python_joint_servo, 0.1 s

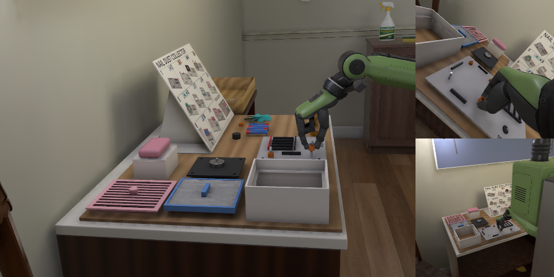R joints -4 -1 107 -66 -2, 461 -146 840, 0 0 -100, 100 3 0, 3, tips 16 34 125, 16 58 126, 7 45 63, -11 43 56. Torso joints 797. Base. Camera 630 1047 1238, 8 -95 -30, -100 -6 -6
arm.servo_j([-0.074, -0.022, 1.876, -1.157, -0.037])
arm.gripper.move(0.003)
arm.move_thumb(0.016, 0.034, 0.125)
arm.move_index(0.016, 0.058, 0.126)
arm.move_middle(0.007, 0.045, 0.063)
arm.move_ring(-0.011, 0.043, 0.056)
torso.move(0.797)
base.move(0.000, 0.000, 0.000)

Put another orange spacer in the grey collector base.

arm.servo_j([-0.078, -0.023, 1.859, -1.136, -0.038])
arm.gripper.move(0.000)
arm.move_thumb(0.018, 0.046, 0.121)
arm.move_index(0.018, 0.046, 0.122)
arm.move_ring(-0.011, 0.043, 0.055)
